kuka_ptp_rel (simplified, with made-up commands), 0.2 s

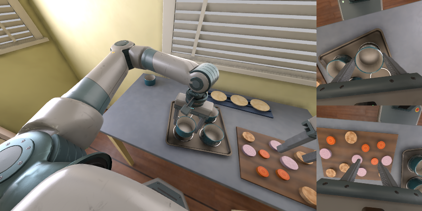R joints 128 62 -123 127 -76 81 -121, 461 -338 110, 0 0 -100, 0 100 0, 62. L joints 93 23 -86 128 95 -92 105, 424 41 72, 0 0 -100, 0 100 0, 91. Torso joints 638. Base. Camera 126 34 502, 61 31 -73, 45 -89 0

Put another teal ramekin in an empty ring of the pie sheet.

L: PTP_REL {A1 -0.05, A2 0.19, A3 -0.03, A4 -0.04, A5 -0.06, A6 0.00, A7 -0.23}
L: GRIP(83.6)
